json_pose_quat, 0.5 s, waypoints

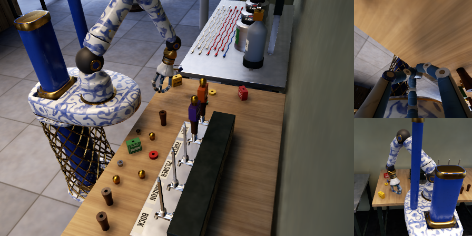R 244 258 73, -25 -25 -93, 35 -92 15, 10, tips 0 -3 144, 16 7 146, -17 8 145. Base. Camera 763 -865 941, -27 70 -66, 94 33 -4
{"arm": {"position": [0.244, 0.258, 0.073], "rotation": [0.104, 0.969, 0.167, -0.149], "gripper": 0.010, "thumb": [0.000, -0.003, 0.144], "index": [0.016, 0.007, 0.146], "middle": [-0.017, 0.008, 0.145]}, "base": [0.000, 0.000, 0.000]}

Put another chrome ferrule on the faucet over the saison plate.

{"arm": {"position": [0.251, 0.253, 0.074], "rotation": [0.108, 0.914, 0.320, -0.227], "gripper": 0.000, "thumb": [0.000, 0.000, 0.142], "index": [0.004, 0.004, 0.141], "middle": [-0.008, 0.006, 0.141]}}
